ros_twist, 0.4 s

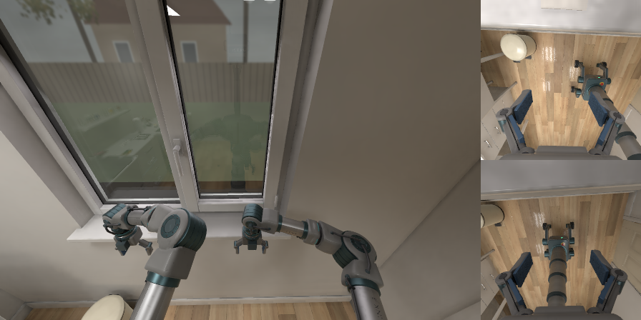R 450 -43 343, 0 0 -100, 0 -100 0, 96. L 447 425 338, -4 1 -100, 2 -100 -1, 94. Base. Head 0 31. Camera 84 1 1015, 85 0 -53, 0 -100 0

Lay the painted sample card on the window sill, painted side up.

finished: true
